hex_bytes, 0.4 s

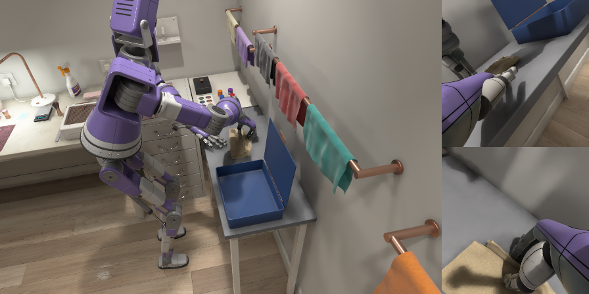R 58 1019 1259, -20 98 -4, 96 20 21, 23, tips 15 28 124, 21 66 125, 4 67 125, -13 67 122. L -141 1060 1223, 13 98 -14, -93 17 31, 28, tips 56 -104 75, 26 -140 101, 4 -153 102, -18 -145 97. Base. Camera 1757, -4 65 76, 100 6 0

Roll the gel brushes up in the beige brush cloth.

7EE8D97DF7798087FCBC38067F48047FF8107FC800800800800800800800800800800800800B5B800800800800800800800800800800800800800800800
